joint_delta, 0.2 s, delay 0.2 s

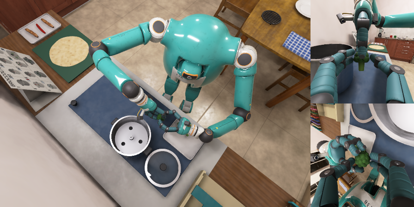R joints 81 66 -53 110 -71 66 -28, 447 -74 212, 1 60 -80, -4 -80 -60, 34, tips 0 -26 145, 12 25 146, -12 26 146. L joints 46 32 -29 98 -58 50 -157, 446 -57 208, -5 -100 4, -100 5 0, 37, tips 0 27 146, 12 -25 146, -12 -29 147. Torso joints 465. Base. Camera 731 -32 1028, -39 -10 -92, -33 94 4

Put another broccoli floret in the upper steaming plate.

R500500500500500500500485t500509498i500493498m500493498 L500500500500500500500514t500508500i500492500m500496500 B500500500
